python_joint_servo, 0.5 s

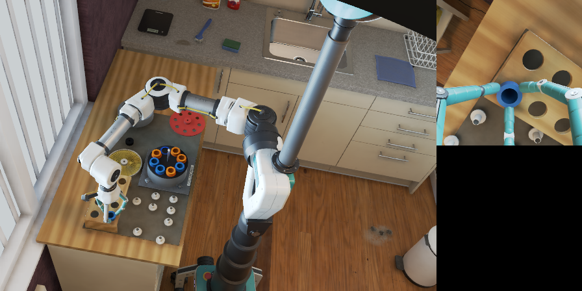R joints 85 28 -97 85 -94 81 -27, 537 -42 87, 0 0 -100, -10 -99 0, 32, tips 0 -22 198, 19 11 199, -20 11 199. Torso joints 482. Base. Camera 387 828 1610, -14 -62 -77, -99 5 14
arm.servo_j([1.492, 0.485, -1.690, 1.482, -1.632, 1.410, -0.463])
arm.gripper.move(0.032)
arm.move_thumb(0.000, -0.022, 0.198)
arm.move_index(0.019, 0.011, 0.199)
arm.move_middle(-0.020, 0.011, 0.199)
torso.move(0.482)
base.move(0.000, 0.000, 0.000)

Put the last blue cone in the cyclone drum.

arm.servo_j([1.569, 0.505, -1.648, 1.520, -1.573, 1.493, -0.454])
arm.gripper.move(0.017)
arm.move_thumb(0.000, -0.008, 0.194)
arm.move_index(0.001, 0.000, 0.192)
arm.move_middle(-0.002, 0.001, 0.192)
